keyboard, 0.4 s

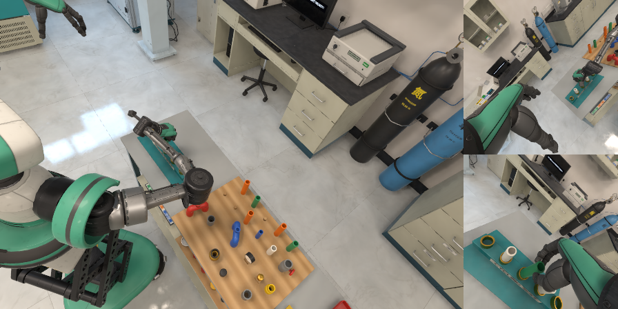R -163 977 722, 0 100 1, 66 -1 75, 17, tips 14 30 124, 24 63 125, 6 62 125, -10 43 56, -22 42 51. L -474 546 796, 0 100 0, -92 0 -38, 96, tips 15 12 123, 21 -106 124, 4 -106 125, -13 -107 122, -28 -104 102. Base. Camera 1111, 12 82 56, 99 -15 0

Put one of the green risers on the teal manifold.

R> a1 f9 x15 thumb 1 0 0
